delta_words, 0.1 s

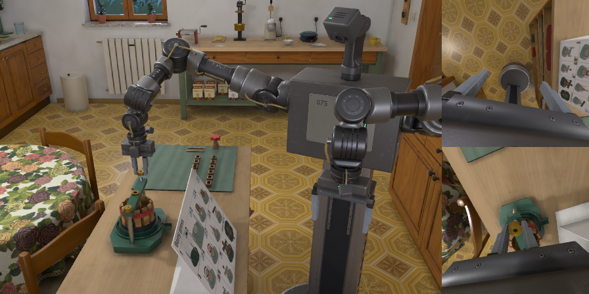R -308 731 1367, 0 100 0, 99 0 -16, 26. L 277 594 842, 1 100 0, -88 1 47, 110. Base. Camera 932, -1 42 91, 100 2 0

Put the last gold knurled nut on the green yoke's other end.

R down 12 near 1 tipaway 0 close 26 L right 0 B500500500
